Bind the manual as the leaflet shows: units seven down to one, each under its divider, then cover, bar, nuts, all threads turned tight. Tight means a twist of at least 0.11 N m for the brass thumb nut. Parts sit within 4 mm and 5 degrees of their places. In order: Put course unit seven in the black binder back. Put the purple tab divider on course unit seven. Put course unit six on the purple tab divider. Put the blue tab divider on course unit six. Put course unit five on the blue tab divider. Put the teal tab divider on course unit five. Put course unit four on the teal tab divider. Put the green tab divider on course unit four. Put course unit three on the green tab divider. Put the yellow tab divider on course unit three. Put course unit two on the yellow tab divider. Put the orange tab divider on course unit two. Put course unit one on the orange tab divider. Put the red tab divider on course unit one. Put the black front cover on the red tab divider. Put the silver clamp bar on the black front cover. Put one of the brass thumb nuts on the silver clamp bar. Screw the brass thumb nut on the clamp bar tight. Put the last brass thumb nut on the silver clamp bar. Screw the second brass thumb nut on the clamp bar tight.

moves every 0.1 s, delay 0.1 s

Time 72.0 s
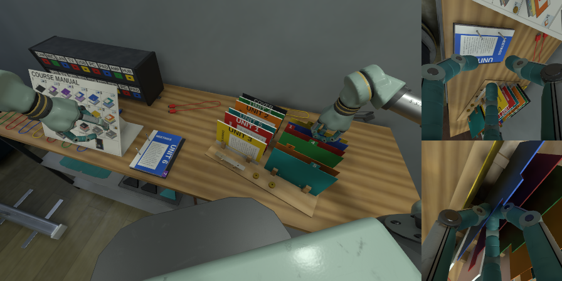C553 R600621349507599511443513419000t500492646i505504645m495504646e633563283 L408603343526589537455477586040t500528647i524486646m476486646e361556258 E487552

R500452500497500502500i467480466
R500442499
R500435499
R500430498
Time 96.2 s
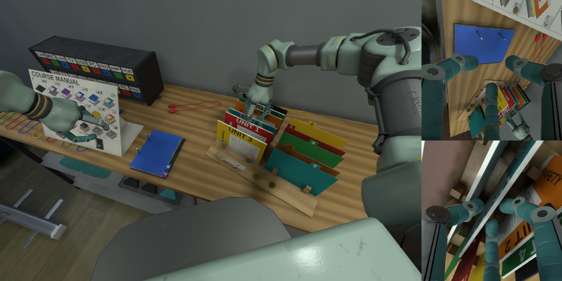C553 R542624375491599486557516580023t500480647i517510646m483510647e587541330 L408603343526589537455477586040t500528647i524486646m476486646e361555258 E487552

hold
Rt500505500i497498500m504497500
Ri496498500m505497500
Rt500506500i496498500
Rt500506500i496498500m505497500
Rt500506500i496497500m505497500
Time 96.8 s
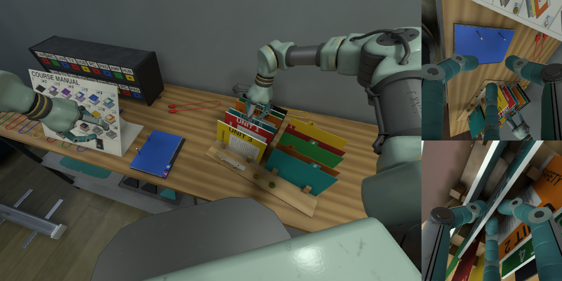C553 R542624375491599486557516580015t500485647i514508647m487508647e587541330 L408603343526589537455477586040t500528647i524486646m476486646e361555258 E487552

Rt500506500i496497500m505497500
Rt500500499i496497500m506496499
Ri495497500m506495499
Ri495496500
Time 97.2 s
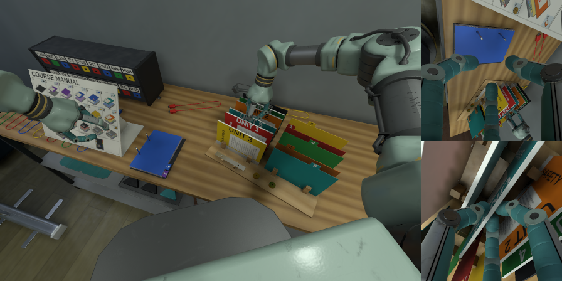C553 R542624375491599486557516580007t500488648i511507647m491506648e587541330 L408603343526589537455477586040t500528647i524486646m476486646e361555258 E487552

Ri494496499m504497499
Rt500509496i491495494m509494494
Rt500521489i478487482m523486481
Rt500531480i467481467m534480466
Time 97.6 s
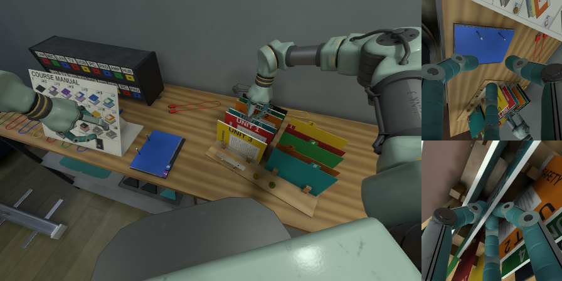C553 R542624375491599486557516580002t500487647i506504647m494504647e587541329 L408603343526589537455477586040t500528647i524486646m476486646e361555258 E487552

Rt500532477i466480464m536479462
Rt500532477i466480464
Rm535478462
Rt500531478
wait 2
R500494498501500500500
R500490498502500499500
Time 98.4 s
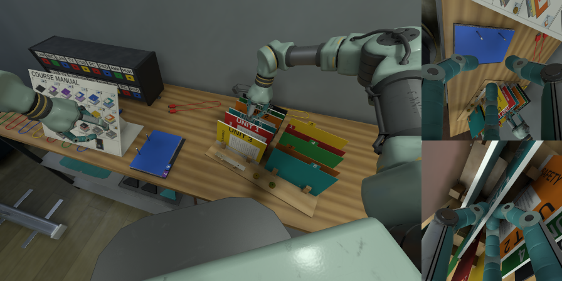C553 R542624375492599487557516580000t500489646i505504646m496504647e587541329 L408603343526589537455477586040t500528647i524486646m476486646e361555258 E487552

R500481498503500498500
R500472498504500497500
R500461497
R500452498503500498500
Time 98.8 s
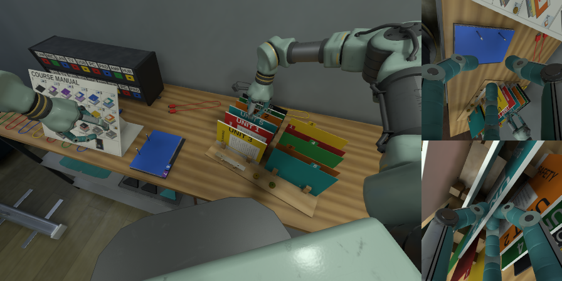C553 R542620375494599490558512581000t500489646i505504646m496504647e588537328 L408603343526589537455477586040t500528647i524486646m476486646e361555258 E487552

R500442498
R500434498
R499429498
R496427498500500501500
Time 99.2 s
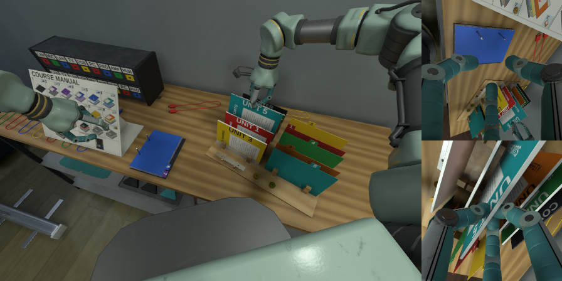C553 R542604375495600493558509581000t500490646i505504646m496504646e589528326 L408603343526589537455477586040t500528647i524486646m476486646e361555258 E487552

R488430495499501504500
R478433493499502507500
R465438489498504511500
R454443487498504514500
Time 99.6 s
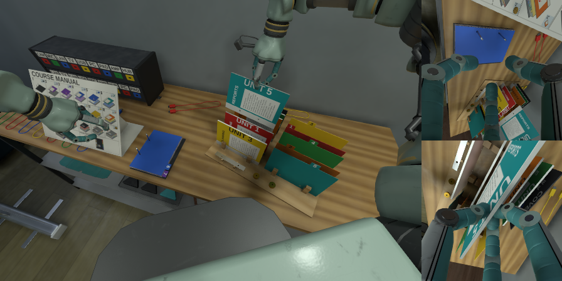C553 R538582374492599492558511581000t500490646i505504646m496504646e587517323 L408603343526589537455477586040t500528647i524486646m476486646e361555258 E487552

R447446485497505517500e483484500
R443448484497505518500e483487501
R442448483497506518500
R442448483497506519500
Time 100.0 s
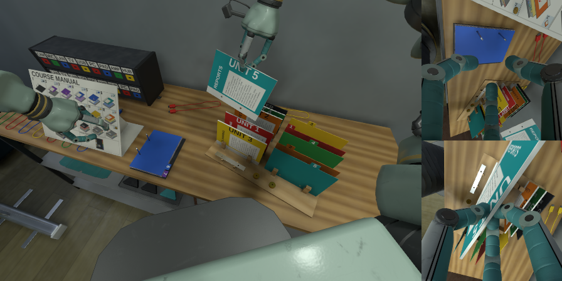C553 R522564370476597491559523577000t500490646i505504646m496504646e584511322 L408603343526589537455477586040t500528647i524486646m476486646e361555258 E487552

R443448483497506519500
R443449483496506519500
R443449483497506519500
R442449483497505519500
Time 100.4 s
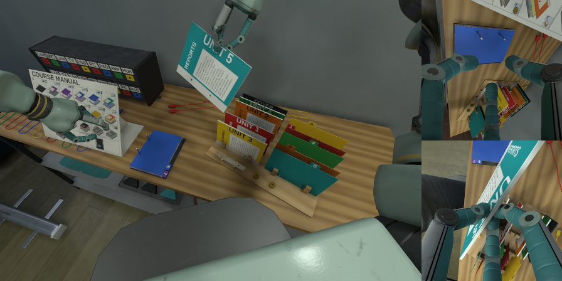C553 R503548366456589490559537572000t500490646i505504646m496504646e579508323 L408603343526589537455477586040t500528647i524486646m476486646e361555258 E487552

R442449483497505519500
R443448483496505519500
R447447481495505519500
R452445478492505519500e478493501
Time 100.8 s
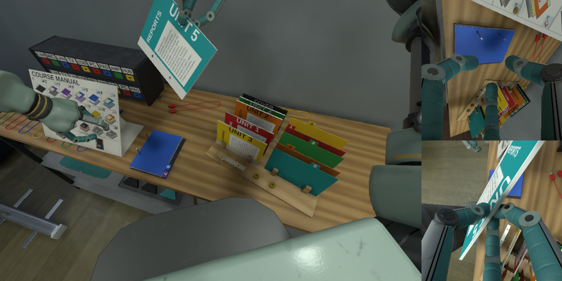C553 R484532361439578490554551567000t500490646i505504646m496504646e573507324 L408603343526589537455477586040t500528647i524486646m476486646e361555258 E487552

R460442473489503518500
R468438469485501517500
R475435465482500517500
R480434463480499517500
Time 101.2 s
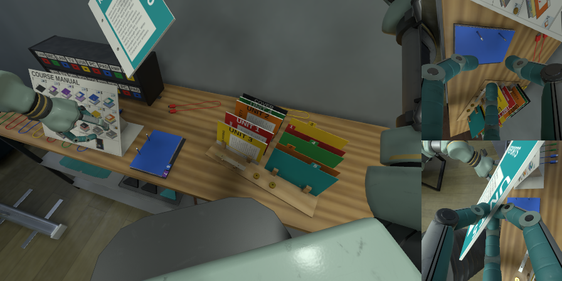C553 R469514353424564486545567559000t500490646i505504646m496504646e567503324 L408603343526589537455477586040t500528647i524486646m476486646e361555258 E487552

R482434462479498517500
R483434462478498517500
R482434461478497517500
R482433461478498517500e485495499
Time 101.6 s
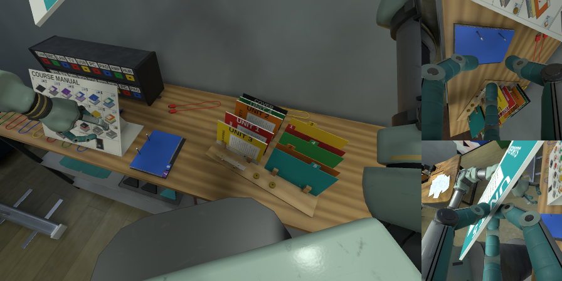C553 R462493342415545472531585543000t500490646i505504646m496504646e562502323 L408603343526589537455477586040t500528647i524486646m476486646e361555258 E487552

R482433461478498517500e485495498
R482433461478498517500e485495498
R485434462478497517500e484496499
R488436464477496516500
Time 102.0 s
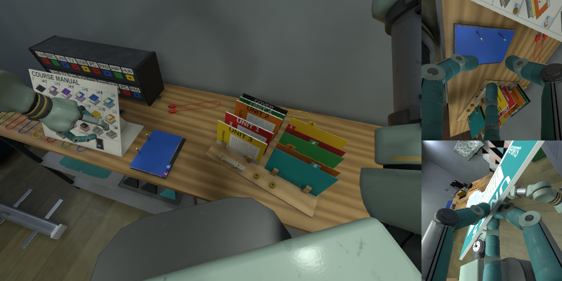C553 R455471330410521463514597521000t500490646i505504646m496504646e558499322 L408603343526589537455477586040t500528647i524486646m476486646e361555258 E487552

R496438470475494514500
R504441476474492512500
R514444483472489510500
R521447487471487509500
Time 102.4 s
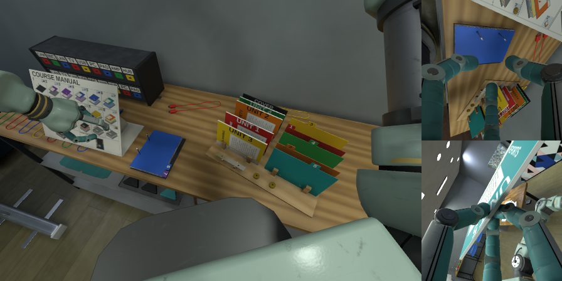C553 R452453320410499456499600499000t500490646i505504646m496504646e553498322 L408603343526589537455477586040t500528647i524486646m476486646e361555258 E487552

R525448489470485509500
R526449490470484508500
R527449490470484508500
R526449489470484508500
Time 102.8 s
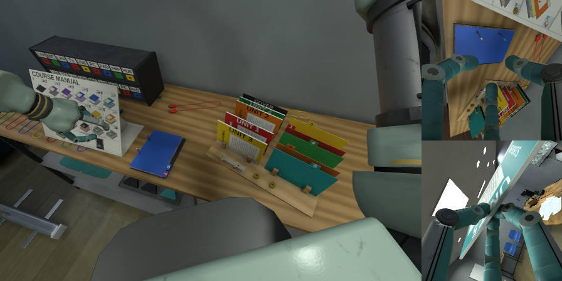C553 R458433316419472448492593463000t500490646i505504646m496504646e550499322 L408603343526589537455477586040t500528647i524486646m476486646e361555258 E487552

R526449489470485508500
R525451490472486508500e495501500
R519464493479489506500
R512479495
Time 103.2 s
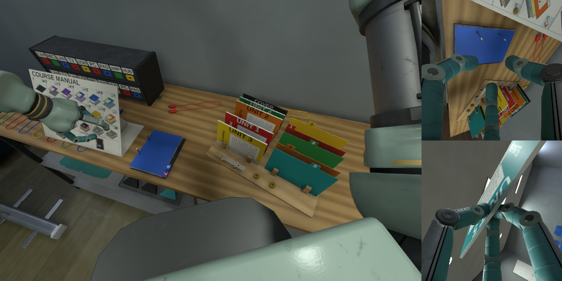C553 R466417313432449448494575434000t500490646i505504646m496504646e549500323 L408603343526589537455477586040t500528647i524486646m476486646e361555258 E487552

hold
hold
hold
hold
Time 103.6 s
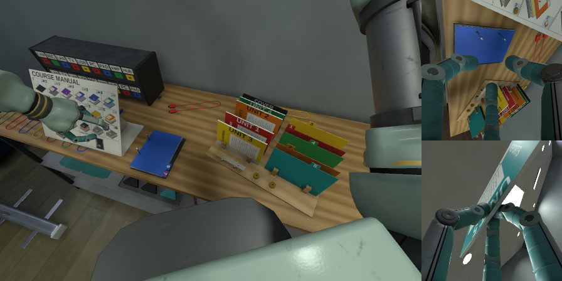C553 R469412312436442450496568427000t500490646i505504646m496504646e548499323 L408603343526589537455477586040t500528647i524486646m476486646e361555258 E487552

hold
hold
R504499497
hold
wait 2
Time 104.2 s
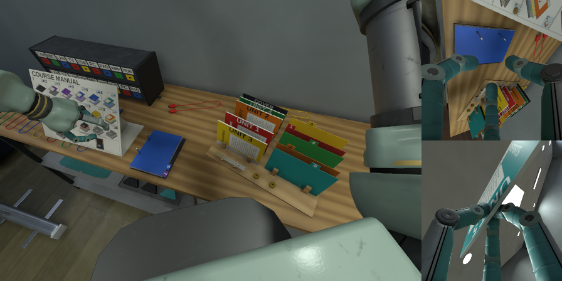C553 R469412312436441450495568427000t500490646i505504646m496504646e549499323 L408603343526589537455477586040t500528647i524486646m476486646e361555258 E487552

hold
R509487499491495502500
R517476501483489504500
R523472508476484505500
R526476516474481505500
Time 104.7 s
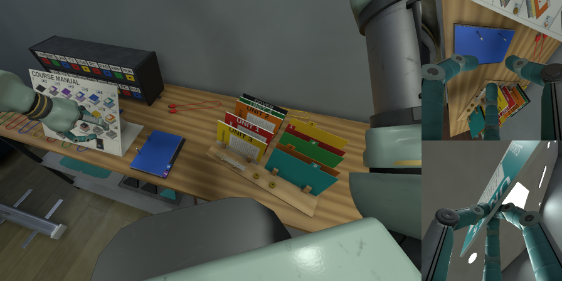C553 R471409312439437452498563422000t500490646i505504646m496504646e548500323 L408603343526589537455477586040t500528647i524486646m476486646e361555258 E487552

R526483524473479504500
R527488530473478504500
R527491533474478504500
R527492534474478504500
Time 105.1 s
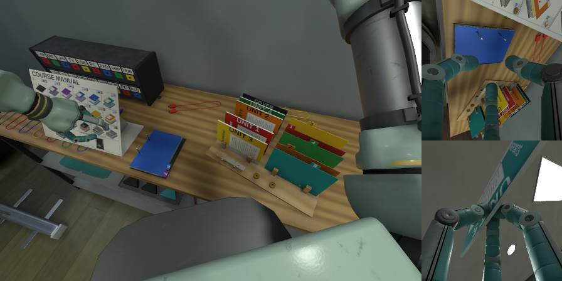C553 R479402319452422460514538409000t500490646i505504646m496504646e546504326 L408603343526589537455477586040t500528647i524486646m476486646e361555258 E487552

R527492533475477504500
R526491532475477504500
R526491532474477504500
R526492532474478504500
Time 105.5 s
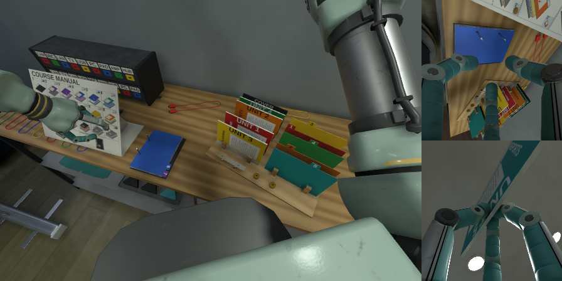C553 R487399330464411474536513408000t500490646i505504646m496504646e544510328 L408603343526589537455477586040t500528647i524486646m476486646e361555258 E487552

R525496534474478504500
R522501536475477504500
R517511539475477504500
R512521542476477505500
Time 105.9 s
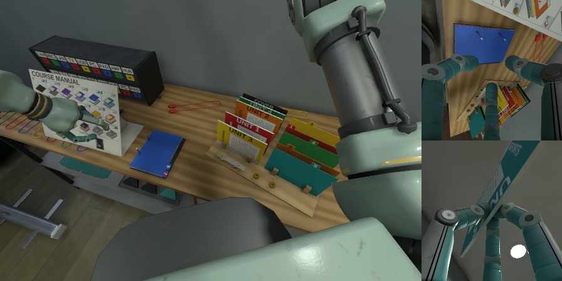C553 R494398341471405490555492417000t500490646i505504646m496504646e541516330 L408603343526589537455477586040t500528647i524486646m476486646e361555258 E487552

R508530544476476505500
R505535546476476506500
R504537547476476506500
R504538547476477506500
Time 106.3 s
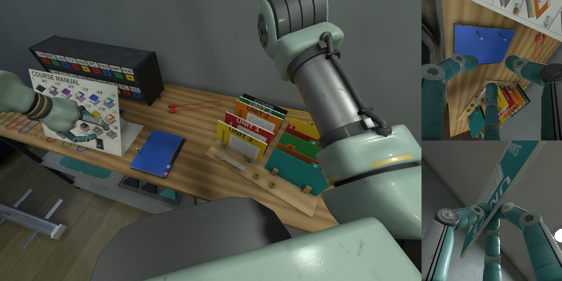C553 R498406357476404511577474442000t500490646i505504646m496504646e532527333 L408603343526589537455477586040t500528647i524486646m476486646e361555258 E487552

R504538547476477505500
R505539546476477505500
R504539546476476506500
R504540545476476506500
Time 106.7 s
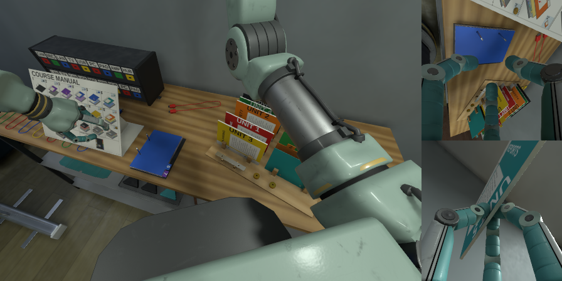C553 R499418373476408531590467472000t500490646i505504646m496504646e519538331 L408603343526589537455477586040t500528647i524486646m476486646e362555258 E487552

R501545543476477506500e482518494
R498550539476478506500e492525498
R493558533476479506500e497535500 Le501501502
R491563528476480507500e503542501
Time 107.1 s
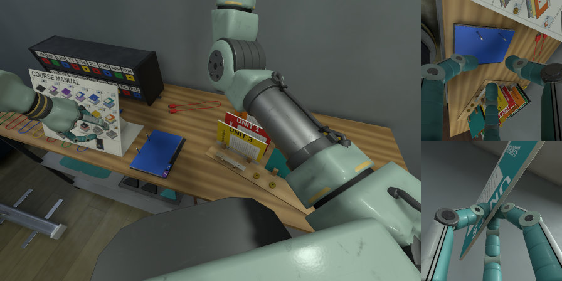C553 R498433388471417547595470504000t500490646i505504646m496504646e512544328 L408603343526589537455477586040t500528647i524486646m476486646e362555258 E487552

R488568524477480507500e507548501
R487570523477480507500e507547499
R486572522477480507500e509546498
R486571522477480507500e507543495
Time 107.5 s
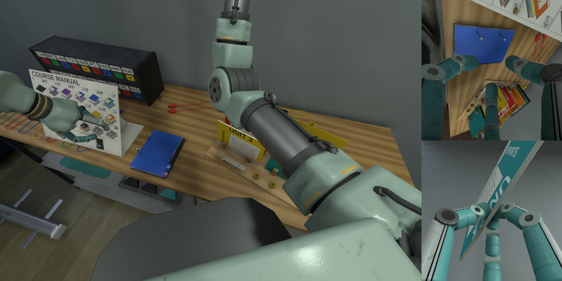C553 R494455398465428560593481532000t500490646i505504646m496504646e512558328 L408603343526589537455477586040t500528647i524486646m476486646e362555258 E487552

R486571522477481507500m535478463e512540497
R486572522477481507500e511537496
R485572521477481507500
R486572518477481507500
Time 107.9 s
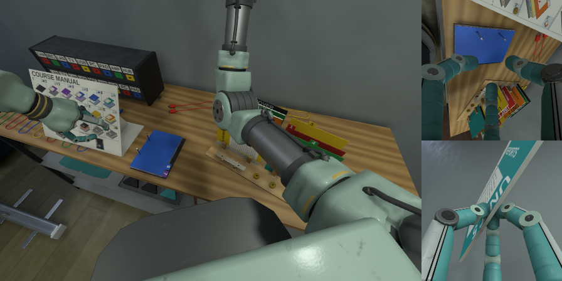C553 R489478406456442569585499553000t500490646i505504646m496504646e515571327 L408603343526589537455477586040t500528647i524486646m476486646e362555258 E487552

R486572510477482507500e507534490
R486572502478483507500e509538488
R485573493478484507500e507541484
R486573487479485507500e509544482
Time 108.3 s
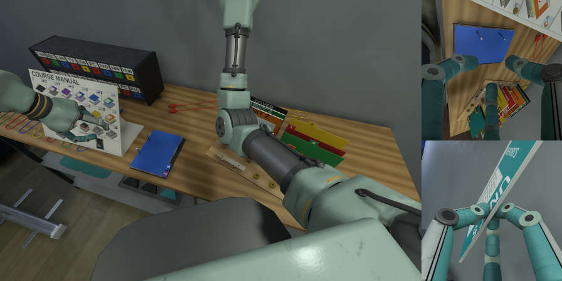C553 R484503411446456572572521567000t500490646i505504646m496504646e517583324 L408603343526589537455477586040t500528647i524486646m476486646e362555258 E487552

R485574484479485507500e511544480
R485573483479485507500
R485574483479485507500
R485573482479485506500
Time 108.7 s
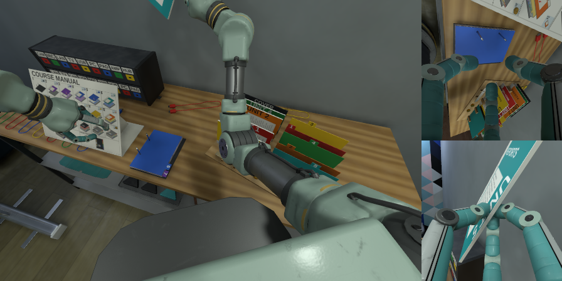C553 R478527407437469571558542570000t500490646i505504646m496504646e519597317 L408603343526589537455477586040t500528647i524486646m476486646e362555258 E487552

R485574482479485506500
R485573482479486506500
R486574481479486507500
R487569481480487507500
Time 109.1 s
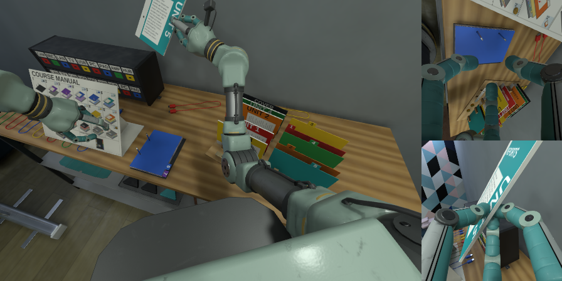C553 R472551401428480566543562566000t500490646i505504646m496504646e521608309 L408603343526589537455477586040t500528647i524486646m476486646e362555258 E487552

R491550485486490505500
hold
hold
hold
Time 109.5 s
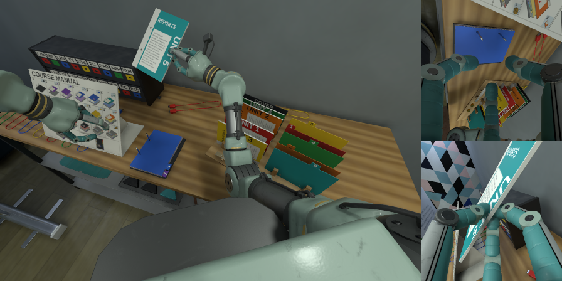C553 R469569397422487561532575558000t500490646i505504646m496504646e523616302 L408603343526589537455477586040t500528647i524486646m476486646e362555258 E487552

hold
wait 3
R501497500
hold
hold
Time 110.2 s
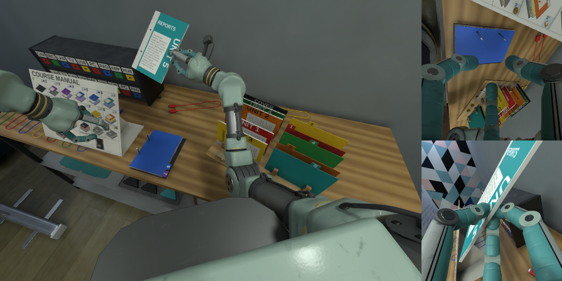C553 R468570397421487560531575558000t500490646i505504646m496504646e523616302 L408603343526589537455477586040t500528647i524486646m476486646e362555258 E487552

hold
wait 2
Re513500506
Re524501509
Re533501512
